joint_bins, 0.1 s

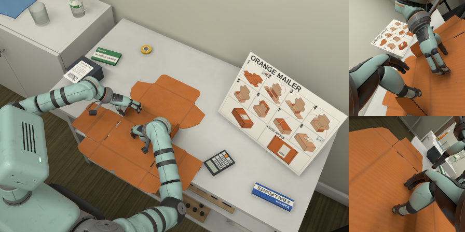R joints 53 24 -34 86 89 -88 -10, 525 -22 765, 0 0 -100, 16 99 0, 53, tips 13 6 105, 18 71 105, 4 72 105. L joints 54 39 -36 94 84 -60 1, 582 58 835, 16 -24 -96, -50 82 -28, 53, tips 13 -7 105, 18 -72 105, 3 -72 105. Torso joints 177. Base. Camera 8 -496 1989, 47 29 -84, 52 -85 0

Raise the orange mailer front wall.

128 128 128 128 128 128 128 113 128 127 128 128 128 128 128 128 128 112 133 130 151 113 132 141 167 128 128 128 128 128 128 128 128 128 128 128 128 128
